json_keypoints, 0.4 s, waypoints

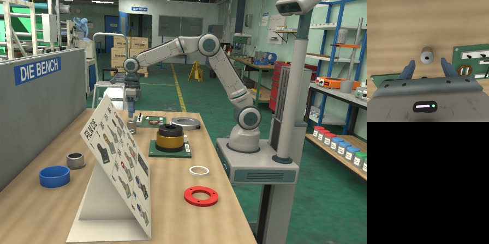R 605 -37 102, 0 0 -100, -3 -100 0, 68. Base. Camera 499 1352 471, -10 -96 -28, -99 8 6
{"arm": {"points": [605.1, -36.3, 222.3, 606.2, 7.1, 102.1, 604.0, -80.7, 102.5]}, "base": [0.0, 0.0, 0.000]}

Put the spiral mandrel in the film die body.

{"arm": {"points": [603.0, -35.5, 183.9, 603.9, 8.7, 64.0, 601.7, -79.1, 63.8]}}
